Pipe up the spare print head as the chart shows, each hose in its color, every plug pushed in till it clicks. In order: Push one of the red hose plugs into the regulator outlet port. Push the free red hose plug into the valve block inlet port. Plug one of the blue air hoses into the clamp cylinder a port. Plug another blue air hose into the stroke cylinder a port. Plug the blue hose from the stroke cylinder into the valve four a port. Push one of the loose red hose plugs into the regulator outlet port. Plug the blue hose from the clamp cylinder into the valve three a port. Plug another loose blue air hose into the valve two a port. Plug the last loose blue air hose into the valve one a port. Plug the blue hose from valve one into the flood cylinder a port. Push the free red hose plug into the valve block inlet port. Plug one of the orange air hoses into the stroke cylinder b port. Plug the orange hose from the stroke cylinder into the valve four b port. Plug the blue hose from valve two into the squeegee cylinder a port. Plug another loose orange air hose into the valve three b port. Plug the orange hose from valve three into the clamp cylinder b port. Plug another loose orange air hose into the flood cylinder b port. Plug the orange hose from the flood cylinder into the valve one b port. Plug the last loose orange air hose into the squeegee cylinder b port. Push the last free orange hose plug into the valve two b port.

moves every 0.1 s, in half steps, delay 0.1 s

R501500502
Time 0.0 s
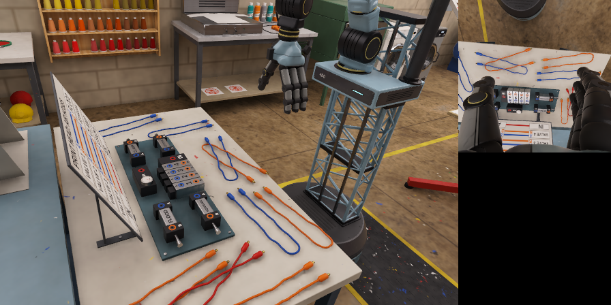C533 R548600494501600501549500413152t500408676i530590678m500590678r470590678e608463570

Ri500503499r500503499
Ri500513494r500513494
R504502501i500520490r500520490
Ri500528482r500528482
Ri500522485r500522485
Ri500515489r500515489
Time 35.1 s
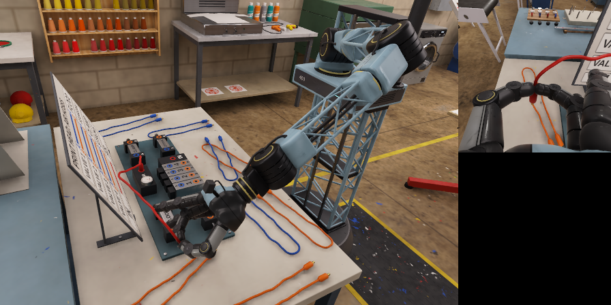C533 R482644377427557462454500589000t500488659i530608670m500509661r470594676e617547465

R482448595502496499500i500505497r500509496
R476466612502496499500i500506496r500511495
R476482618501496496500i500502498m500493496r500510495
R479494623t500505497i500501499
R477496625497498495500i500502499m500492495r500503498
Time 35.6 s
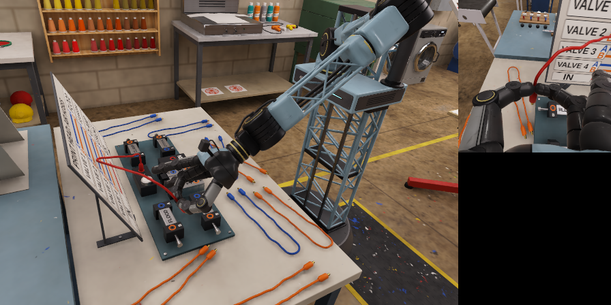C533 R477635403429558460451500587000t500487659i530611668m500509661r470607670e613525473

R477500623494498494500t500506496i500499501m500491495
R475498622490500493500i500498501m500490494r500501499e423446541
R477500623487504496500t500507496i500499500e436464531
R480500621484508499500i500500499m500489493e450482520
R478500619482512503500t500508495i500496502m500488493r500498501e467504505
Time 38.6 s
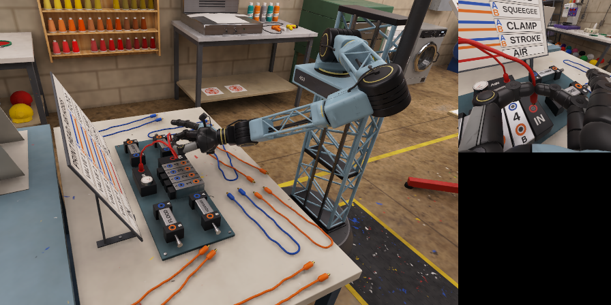C533 R459658503403524504504500600000t500487659i530603672m500509661r470603672e616577461

Ri500493504r500494503
Rt500506496i500495503m500491495r500495502
Rt500504498i500501500m500494497r500501499
Ri500506497r500506497
Ri500509495r500509495
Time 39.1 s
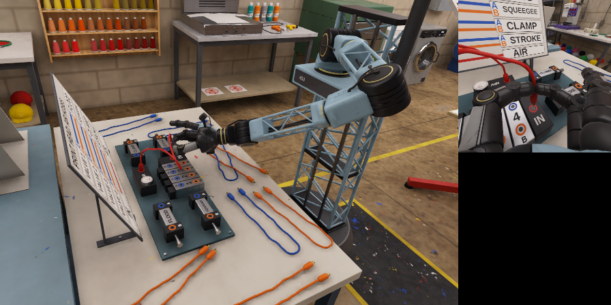C533 R459658503403524504504500600000t500487659i530599675m500509661r470599674e616577461

Rt500505497m500493496r500507496
Rt500504497r500504498
Ri500503498r500503499
Rt500505497r500502499
Ri500499500m500492496r500499500
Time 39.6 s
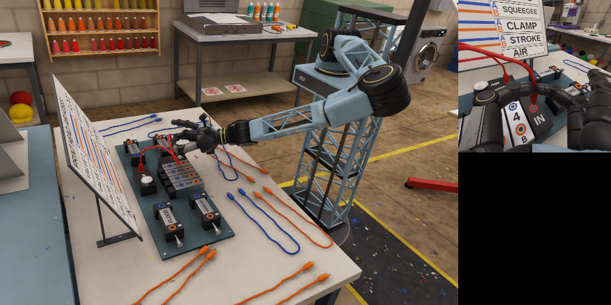C533 R459658503403524504504500600000t500487659i530607670m500509661r470607670e616577461

Ri500497502m500491495r500497502
R499506502t500506496i500495503r500495503
R498514501t500507496i500494504m500490494r500494504
R495520503i500493504r500493503
R498522501i500494503r500494503
R499520502t500505497i500497501m500493496
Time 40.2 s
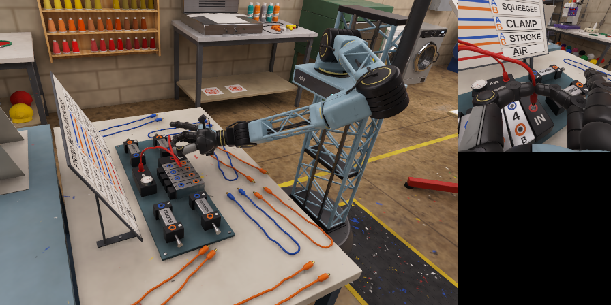C533 R458661504403524504504500600000t500487659i530599674m500509661r470599674e615579461

R502518501t500504498i500503498m500494497r500504498
R502514501i500508496r500508496
R502514501t500504497i500509495m500493496r500509495e491524501
R506512502e496520501
R512510502i500504498r500504498e502518501
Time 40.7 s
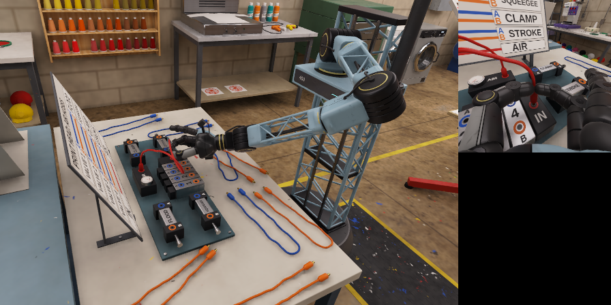C533 R458665504403523504504500600000t500487659i530605671m500509661r470605671e615583461

R514510502t500505497i500503498r500503498
R510512503m500492496
Rt500506496m500491495
Rt500507496
R504508501m500490494
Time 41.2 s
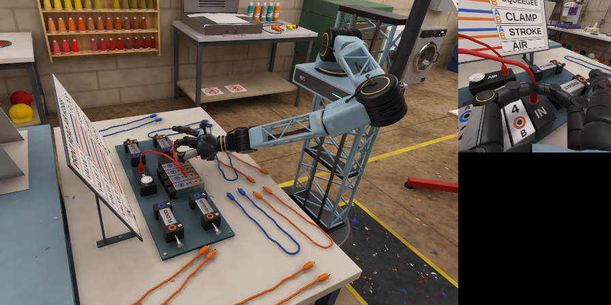C533 R459666504403523504504500600000t500487659i530608669m500509661r470608669e617584461

Rm500489494
Rt500508495m500488493
Ri500499501r500499501
Rt500509494i500498501m500487492r500498501
hold
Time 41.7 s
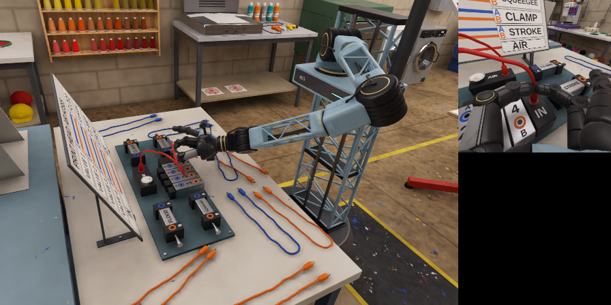C533 R459666503403523504504500600000t500487659i530608669m500509661r470608669e617584461

Rt500510494i500497502m500485491r500497502
Ri500499501r500499501
R503510503t500511493i500501500m500484490r500501500
R503514503i500502499m500483490r500502499
R503518503m500483489
R504522501t500512493m500482489
R504524501
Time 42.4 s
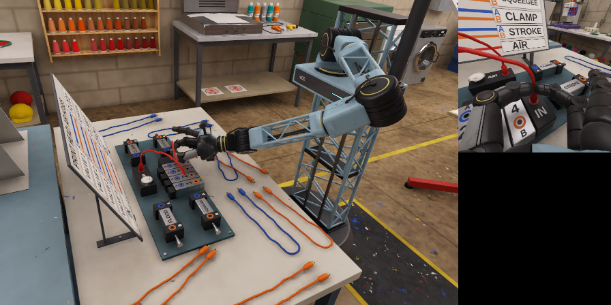C533 R459666504403523504504500600000t500487659i530607670m500509661r470607670e616585461

R501522502t500513492m500481488
hold
R501520502t500513491m500479486
Rt500512492m500482488
hold
hold
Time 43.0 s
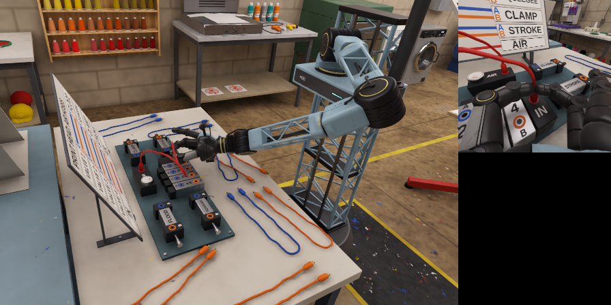C533 R459667504403523504504500600000t500488658i530607670m500509661r470607670e616586461

Rm500480487
hold
Rt500513491i500499500m500479486r500499500
R501516502t500512492i500500499m500481487r500500499
R501508502t500504496i500506496m500491493r500506496
R501502502500500500500t500492499i500515490m500507498r500515490
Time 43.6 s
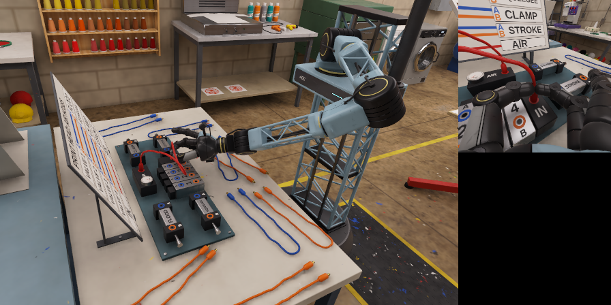C533 R459667504403523504504500600000t500487658i530608669m500509660r470608669e616585461

Rt500486501i500516489m500514500r500516488
R512496502t500485502i500512491m500516501r500512491
R534482500t500490500m500511501e525498499
R554466500t500496499m500504500
R565454501499502496500t500500499
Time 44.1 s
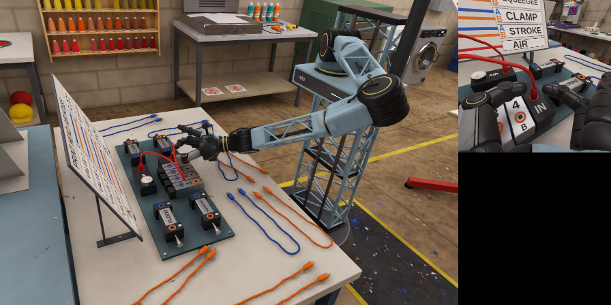C533 R465664503403523504504500600027t500473658i530624658m500524660r470625657e622583461

R558452501500504487500e531412501
R547456502502504480500e513398506
R541460502505504476500e496386511
R537462503506504475500e482374518
R535464502506504473500e478370525
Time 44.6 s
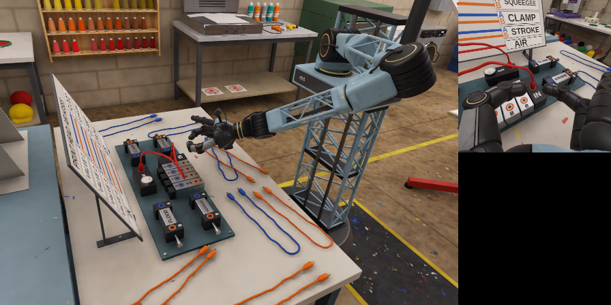C533 R477654503408538507506497600027t500474658i530624658m500524660r470625657e627555463

R532462506506502473500e469372532
R525460514506502473500e459372540
R515458526506500473500e444372548
R508458528508500473500e437378554
R508458530508500473500e438386559
